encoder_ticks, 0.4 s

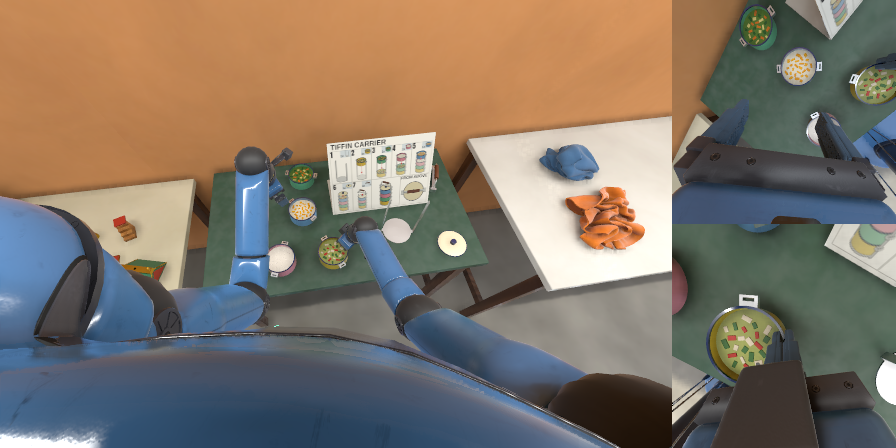R joints -28 20 53 13 -55 -36, 523 71 59, 19 32 -93, 85 -52 0, 5. L joints 10 11 110 0 -100 126, 547 301 293, 35 7 -94, -64 -72 -29, 94. Torso joints 817. Base. Camera 95 13 965, 48 10 -87, 20 -98 0
1724,2278,2652,2196,1423,1640,5,2165,2169,3302,2046,909,3484,94,817,0,0,2048

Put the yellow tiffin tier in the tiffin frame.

1715,2153,2938,2128,1290,1829,0,2165,2168,3304,2046,909,3484,94,817,0,0,2048
